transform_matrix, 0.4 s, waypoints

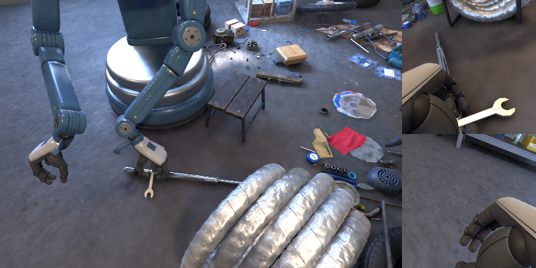R 630 -419 183, 25 -5 -97, -21 -98 0, 28, tips 22 41 177, 34 92 178, 9 91 178, -14 57 93, -31 56 85. L 593 -77 21, 25 -19 -95, -28 -95 12, 14, tips 24 -42 155, 24 -92 157, 9 -61 105, -14 -57 94, -30 -55 85. Camera 1190 78 1002, -64 8 -77, 15 99 -3
right matrix: 0.944 -0.208 0.254 0.630 -0.202 -0.978 -0.051 -0.419 0.259 -0.003 -0.966 0.183; gripper: 0.028; thumb: 0.022 0.041 0.177; index: 0.034 0.092 0.178; middle: 0.009 0.091 0.178; ring: -0.014 0.057 0.093; little: -0.031 0.056 0.085
left matrix: 0.926 -0.284 0.248 0.593 -0.241 -0.951 -0.192 -0.077 0.290 0.118 -0.950 0.021; gripper: 0.014; thumb: 0.024 -0.042 0.155; index: 0.024 -0.092 0.157; middle: 0.009 -0.061 0.105; ring: -0.014 -0.057 0.094; little: -0.030 -0.055 0.085

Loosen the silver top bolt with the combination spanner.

right matrix: 0.944 -0.208 0.255 0.629 -0.202 -0.978 -0.051 -0.419 0.260 -0.003 -0.966 0.184; index: 0.034 0.091 0.178; middle: 0.010 0.092 0.178; ring: -0.014 0.057 0.094; little: -0.030 0.055 0.085
left matrix: 0.919 -0.307 0.249 0.593 -0.266 -0.946 -0.184 -0.068 0.292 0.103 -0.951 0.091; gripper: 0.013; middle: 0.008 -0.062 0.105; ring: -0.014 -0.057 0.093
